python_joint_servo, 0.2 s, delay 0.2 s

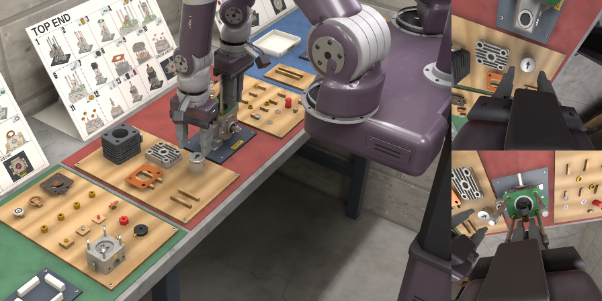R joints -28 53 5 105 0 17 28, 408 -3 999, 0 0 -100, 0 -100 0, 12. L joints -8 44 36 90 2 9 -77, 412 141 943, 0 -1 -100, -99 -13 0, 49. Torso joints 900. Base. Camera -291 1036 1771, 46 -66 -59, -82 -58 2
right.servo_j([-0.493, 0.929, 0.091, 1.826, -0.003, 0.293, 0.491])
right.gripper.move(0.012)
left.servo_j([-0.132, 0.774, 0.633, 1.568, 0.041, 0.160, -1.349])
left.gripper.move(0.049)
torso.move(0.900)
base.move(0.000, 0.000, 0.000)

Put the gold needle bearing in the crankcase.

right.servo_j([-0.477, 0.952, 0.077, 1.782, -0.003, 0.327, 0.476])
right.gripper.move(0.011)
